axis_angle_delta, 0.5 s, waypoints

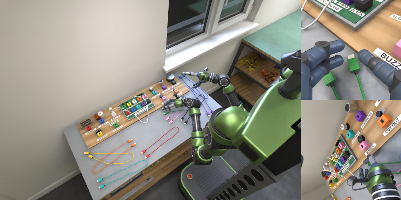R 562 -70 1024, 69 37 -62, -44 -46 -77, 126, tips 0 -75 145, 12 74 146, -12 74 146. L 579 120 847, 54 69 -48, 68 -70 -24, 18, tips 0 18 145, 12 -17 146, -12 -17 146. Base. Camera -51 660 1995, 51 -33 -79, -56 -83 -2

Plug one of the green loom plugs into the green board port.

right thumb: 0.0 0.0 0.0; index: 0.0 0.0 0.0; middle: 0.0 -0.1 0.0
left position: -0.1 -0.1 -3.0; rotation: -0.70 0.55 -0.45 0.5; gripper: 2.0; thumb: 0.0 0.1 0.1; index: 0.0 -0.1 0.0; middle: 0.0 -0.1 0.0
base: 0.0 0.0 0.0
